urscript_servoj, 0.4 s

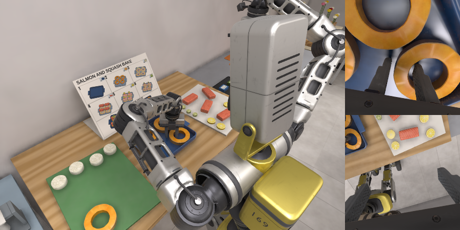R joints -5 138 37 82 -40 115 -157, 325 -325 424, 0 0 -100, 0 -100 0, 110. L joints 104 0 -116 80 -70 68 32, 440 -45 21, 0 0 -100, -65 -76 0, 36. Torso joints 394. Base. Camera -89 412 755, 57 -50 -65, -64 -77 3
servoj([-0.0850, 2.4120, 0.6395, 1.4337, -0.7015, 2.0114, -2.7453]) # right
rq_move(0) # right
servoj([1.8214, 0.0022, -2.0313, 1.3972, -1.2224, 1.1820, 0.5635]) # left
rq_move(172) # left
set_torso([0.394])
set_base([0.000, 0.000, 0.0000])

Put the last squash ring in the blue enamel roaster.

servoj([-0.0849, 2.4129, 0.6399, 1.4339, -0.7008, 2.0113, -2.7445]) # right
servoj([1.8810, 0.0461, -2.0014, 1.4481, -1.1912, 1.2202, 0.5926]) # left
